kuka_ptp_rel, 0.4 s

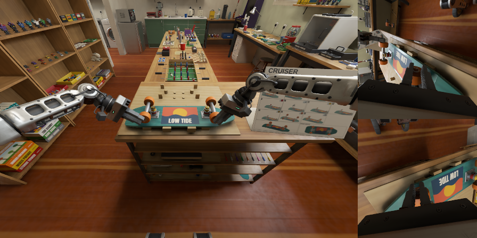R joints 93 48 -109 88 -64 58 -149, 490 -174 89, 0 44 -90, 1 90 44, 12. L joints 65 52 -74 80 -56 65 -168, 493 173 92, -1 -76 -65, 1 65 -76, 20. Torso joints 456. Base. Head 0 45. Camera 121 0 471, 71 0 -71, 0 -100 0

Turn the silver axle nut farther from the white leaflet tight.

R: PTP_REL {A1 0.03, A2 -0.04, A3 -0.01, A4 0.02, A5 -0.03, A6 0.00, A7 0.08}
R: GRIP(0.0)
L: PTP_REL {A1 -0.60, A2 -0.90, A3 -0.20, A4 -0.13, A5 -0.43, A6 -1.02, A7 0.07}
